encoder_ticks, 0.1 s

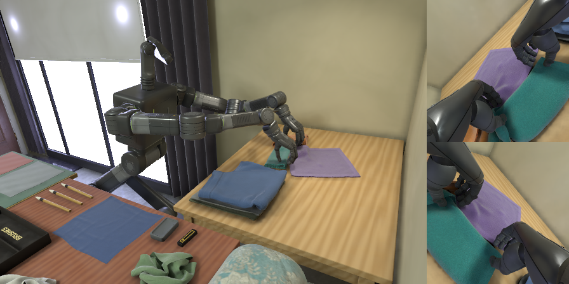R joints 101 -4 -96 48 -108 60 -136, 679 78 815, -7 -2 -100, 97 25 -7, 22, tips 15 28 124, 21 65 125, 4 65 125, -12 66 121, -28 68 109. L joints 74 32 -44 73 52 -78 9, 676 232 823, -6 2 -100, -96 29 6, 23, tips 15 -28 125, 21 -66 125, 4 -66 125, -13 -65 122, -27 -68 109. Torso joints 172. Base. Camera 930 -1066 1413, -42 82 -40, 90 43 -7
3192,2007,955,2590,819,2731,496,22,15,28,124,21,65,125,4,65,125,-12,66,121,-28,68,109,2892,2408,1550,2881,2642,1162,2150,23,15,-28,125,21,-66,125,4,-66,125,-13,-65,122,-27,-68,109,172,0,0,2048

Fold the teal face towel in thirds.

3193,2015,952,2607,809,2722,512,24,15,27,124,21,67,125,4,67,125,-12,68,121,-28,70,109,2891,2408,1551,2882,2640,1166,2150,25,15,-27,125,21,-68,125,4,-66,125,-12,-67,122,-27,-70,109,172,0,0,2048
